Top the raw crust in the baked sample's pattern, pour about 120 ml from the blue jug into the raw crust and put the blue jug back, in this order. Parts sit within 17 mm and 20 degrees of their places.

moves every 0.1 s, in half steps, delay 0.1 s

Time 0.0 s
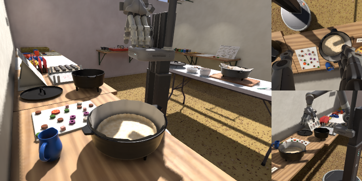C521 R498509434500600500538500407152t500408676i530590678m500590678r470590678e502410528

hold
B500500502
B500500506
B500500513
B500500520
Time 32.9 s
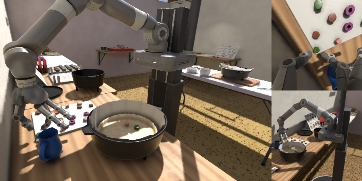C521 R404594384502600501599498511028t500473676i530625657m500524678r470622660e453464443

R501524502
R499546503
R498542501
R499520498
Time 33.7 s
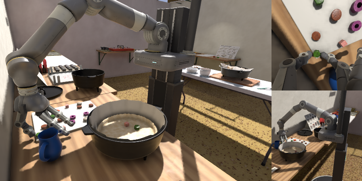C521 R404602384502600501599498511028t500473676i530625657m500524678r470622660e451469442

hold
R500500500t500505500m500494500
Rt500501499m500498499
Rt500501499i500497502m500497498r500502498
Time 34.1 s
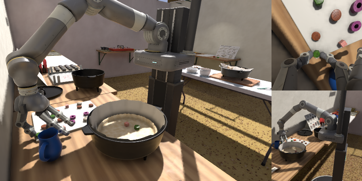C521 R404601384502600500599498511021t500476676i530625657m500520679r470621660e451469442

Ri500495504r500501499
Ri500495504m500497499
R500498500i500497503r500501499
R500492500i500497503r500501499
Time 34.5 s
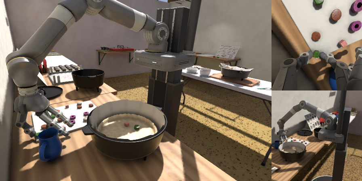C521 R404601384502600500599498511021t500476676i530620661m500520678r470619662e451469442

R500480500
R505464502
R514444501500504500500
R531430503500508500500
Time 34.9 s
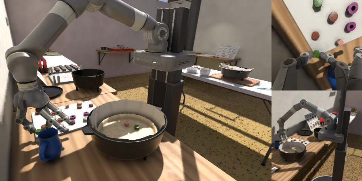C521 R405596384502600500599498510021t500476676i530618663m500520678r470618663e452466443

R555426504500512500500e541420507
R574428505500516500500
R585432505501518497500
R591442507501516497500
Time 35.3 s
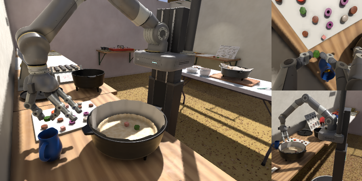C521 R420578385501600499600499498021t500476676i530618663m500520678r470618663e463444446

R595452506501516497500
R600462506501516497500
R602472507502516499500
R605484508502518499500
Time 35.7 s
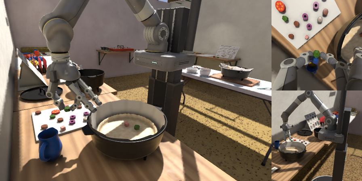C521 R439570387502600499599498487021t500476676i530618663m500520678r470618663e473433448

R607492507501518497500
R607496507501516497500
R605500508501516497500
R602504507501516497500
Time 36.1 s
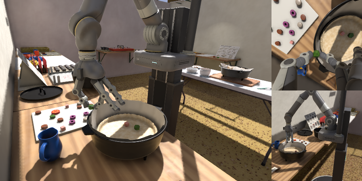C521 R463568388502600499597498474021t500476676i530618663m500520678r470618663e485424448

R592510506501514497500
R574514505500510500500
R552516503500508500500
R533514502499506498500
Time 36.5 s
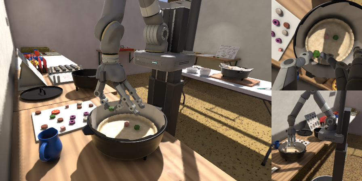C521 R481571389502600499594498465021t500476676i530618663m500520678r470618663e494421445

R517510502
R507506501
R503502501
hold
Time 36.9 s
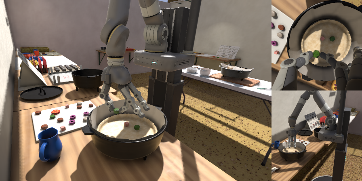C521 R485573390503600499593497463021t500476676i530618663m500520678r470618663e496421444

hold
R501530502
R501562502
R500578500
R500576500
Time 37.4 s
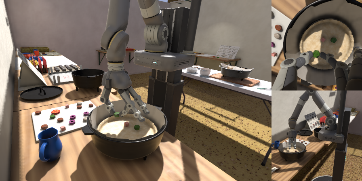C521 R485579390503600499593497463021t500476676i530618663m500520678r470618663e493425439

R501558502
R500536500
R500514500
R501504502
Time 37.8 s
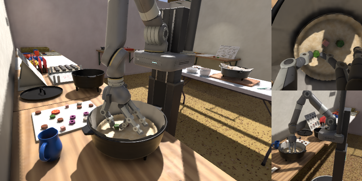C521 R485592390503600499593497463021t500476676i530618663m500520678r470618663e490433431

hold
hold
Rm500499500r500502498
Rt500501500r500501499
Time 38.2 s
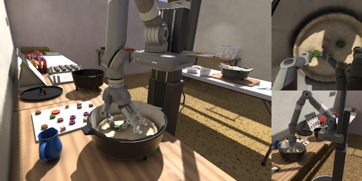C521 R485593390503600499593497463021t500476676i530618663m500520678r470618663e490433430

Rt500499500m500501500r500501500
Rt500497500m500502500
Rm500503500
Rr500501500
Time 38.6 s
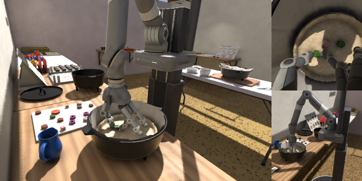C521 R485593390503600499593497463023t500475676i530618663m500521678r470617664e490433430

Rr500498502
Rt500499500r500499501
R500496500r500500499
R502482499r500501499
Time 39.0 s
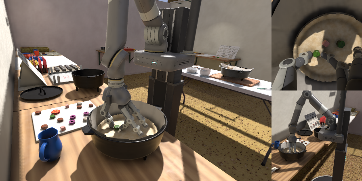C521 R485593390503600499593497463027t500473676i530618663m500523678r470617664e490433431

R503462498t500501500i500503498m500501500r500504496
R506436499500502500500i500505496r500506495
R502418499500504500500i500505496r500505496e528448551
R479414516502510499500i500503497r500505496e524448560
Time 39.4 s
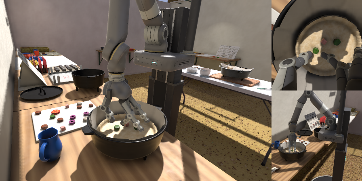C521 R486582389503600498592497462027t500474676i530622660m500524678r470616665e494424439

R458426535502516499500i500502498r500505496e512456567
R433452551502520499500i500502498r500505496
R418478562502522499500i500504496r500505496
R413496565500520500500r500505495
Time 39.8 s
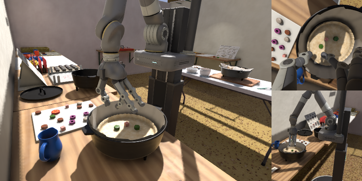C521 R477569396502600498588497453027t500474676i530621660m500524678r470620661e496418449

R414502567500520500500
R414506567501520502500i500503497r500504496
R415512566501520502500
R416518563501520502500
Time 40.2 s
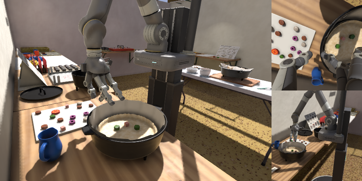C521 R458569411502600498580497439027t500474676i530621660m500524678r470621661e489418457

R416524563501520502500
R419530564502520499500i500503497r500505496
R419532564500522500500
R421538563501520502500r500503497
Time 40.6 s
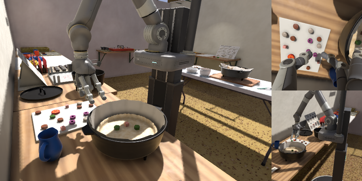C521 R437575426502600498568497426027t500474676i530621661m500524678r470623658e476424464

R422542562501520502500i500503497
R423546559501520502500
R425546558501520502500i500503497
R432544554501518502500i500503497
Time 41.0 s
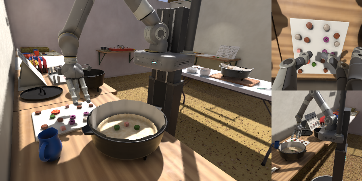C521 R422583438502600498557498418027t500474676i530619662m500524678r470625657e466431467

R440538548499516503500i500503497
R452530536499512503500i500506494
R466522526501510502500
R481512515e491512496
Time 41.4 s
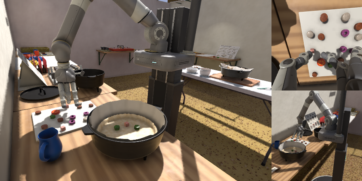C521 R409592449501600498547498412027t500474676i530617663m500524678r470625657e457439471

R492504507
R497500502
hold
hold
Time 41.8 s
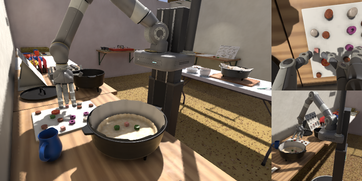C521 R406593451501600499544498410027t500474676i530619662m500524678r470625657e455441471

hold
R500522500500496500500m500499499
R500544500500492500500t500503499i500505495m500494498r500498502
R500540500500494500500t500502500i500506495m500499500r500500501
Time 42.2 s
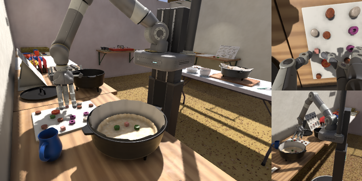C521 R406598451501600499547498412025t500474676i530619662m500523678r470625657e453445471

R500520500t500503499i500505495m500495499r500498501
R501506502t500507498i500501499m500490497r500495504
Rt500500501i500503497m500501501r500501499
Rr500503497
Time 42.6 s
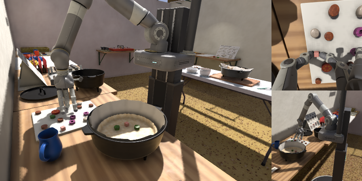C521 R406601451501600499548499412015t500478675i530622659m500516676r470618663e452447471

R500500500t500497501m500507502r500507494
Rt500503500m500497500
Rt500505500m500495500
hold
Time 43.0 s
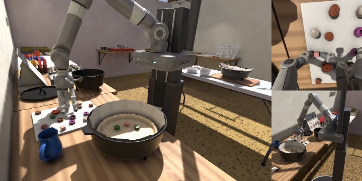C521 R406601451501600499548499412020t500477676i530624657m500520678r470623658e452447471

Rt500505500m500495500
Rt500501499m500497499
Ri500497503r500498501
Rt500500499i500496504r500497502
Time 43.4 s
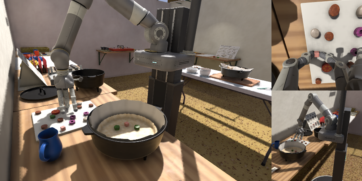C521 R406601451501600499548499412014t500480676i530624657m500517678r470624658e452447471

Ri500495504m500498499
R500496500i500498501r500496503
R500486500
R500474500500498500500i500499501
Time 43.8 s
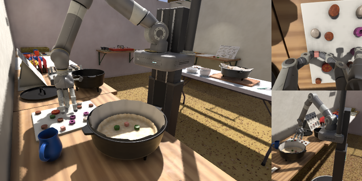C521 R406600451501600499548499412015t500479676i530620661m500517678r470620660e452447471

R500452500500492500500
R500432500500486500500
R501414497499478498500
R504408495499468498500
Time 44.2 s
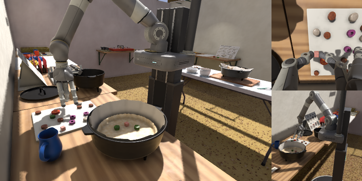C521 R406588451501600499555498416015t500479676i530619662m500517678r470618662e456440473

R520414482500464500500
R540428464500462500500
R557452445501462497500
R568472437501464497500
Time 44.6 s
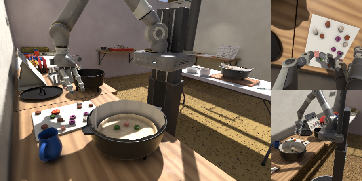C521 R412571445501600498576498435015t500479676i530618662m500517678r470618662e467428477

R572488432500464500500
R574494431500464500500
R573498434501464497500
R572498432499462498500e524490468
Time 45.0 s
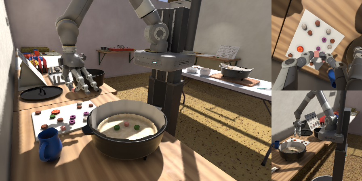C521 R430568429502600499592498462015t500479676i530618662m500517678r470618662e475422471

R572500432499462498500e523492467
R575500433499464498500e517496470
R575500433499464498500e517498472
R572500432500464500500e516500471
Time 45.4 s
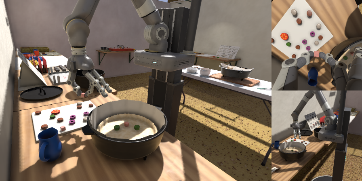C521 R444568416503600500599497486015t500479676i530618662m500517678r470618662e479421465

R572500432500464500500e515502469
R572500432499462498500e514502467
R573500434499462498500e513504465
R575500433499464498500
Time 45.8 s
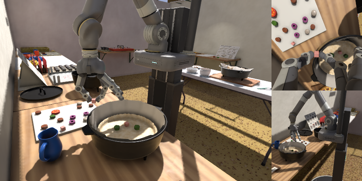C521 R460568401503600500599497515015t500479676i530618662m500517678r470618662e482421458

R575502433500464500500
R570504433500464500500
R564508439499466498500
R558514447499470498500
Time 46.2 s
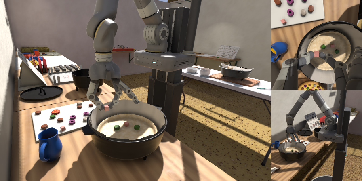C521 R476569386503600501591497542015t500479676i530618662m500517678r470618662e485423449

R544516459498478501500
R532514471498484501500
R518508483500490500500
R508504493500494500500
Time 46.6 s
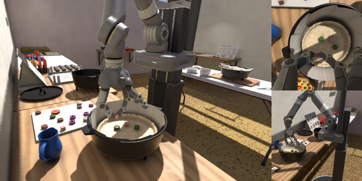C521 R485572378502600502583497556015t500479676i530618662m500517678r470618662e486427441

R503502498
hold
hold
hold
R500532500
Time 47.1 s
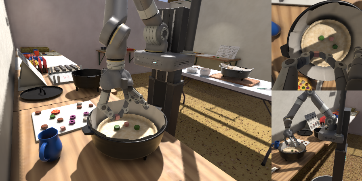C521 R486572378502600502582497557015t500479676i530618662m500517678r470618662e486428440

R501564502
R500578500
R500574500
R501558502
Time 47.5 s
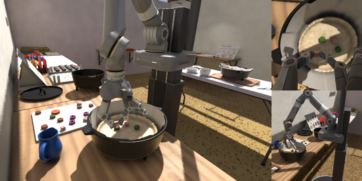C521 R486584377502600502582497557015t500479676i530618662m500517678r470618662e484434434

R500536500
R500516500
hold
hold
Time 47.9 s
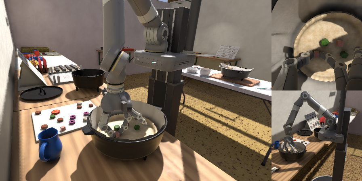C521 R486593377502600502582497557014t500479676i530618662m500517678r470618662e482440429

hold
Rt500501500
Rm500499500
Rt500499500m500501500
Rt500498500m500502500
Rt500496500m500504500
Rt500495500m500505500
Rt500488500i500503498m500513500r500503498
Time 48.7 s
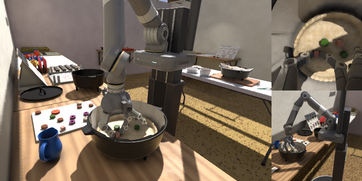C521 R486593378502600502582497557018t500477676i530618662m500519678r470618662e483440429

Ri500504496m500512500r500505497
Rt500491500i500505496r500505496
Rt500494500
Rt500498500i500503498m500502500r500502498
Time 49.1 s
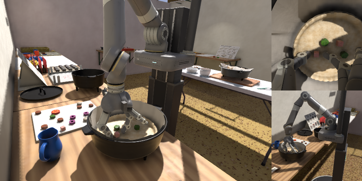C521 R486593378502600502582497557041t500467676i530622659m500531678r470623658e483440429

Rr500505496
R500498500
R501482502r500502498
R502462503
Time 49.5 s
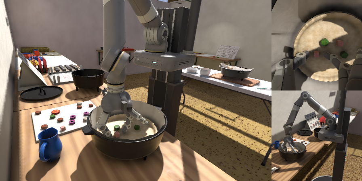C521 R486593378502600502582497557045t500465676i530624657m500533678r470624657e483440429

R505440504
R503424505500502500500
R486418517502512499500
R462424530502520499500
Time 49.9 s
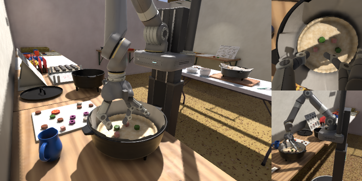C521 R487578379502600501583498556045t500465676i530624657m500533678r470625657e486429440

R437448542499524498500
R422474548499526498500
R414490551502526499500
R411498550502524499500
